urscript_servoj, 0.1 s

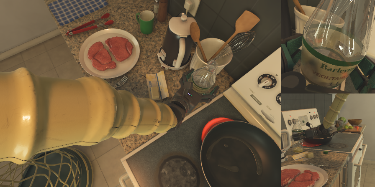R joints 144 33 -41 104 -27 50 16, 689 -854 116, 84 -48 -26, -50 -87 0, 101. Torso joints 619. Camera 367 -698 664, 37 12 -92, 23 -97 -3
servoj([2.5073, 0.5680, -0.7129, 1.8097, -0.4748, 0.8646, 0.2870])
rq_move(25)
set_torso([0.619])

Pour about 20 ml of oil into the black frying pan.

servoj([2.5094, 0.5676, -0.7138, 1.8098, -0.4763, 0.8622, 0.2880])
rq_move(94)
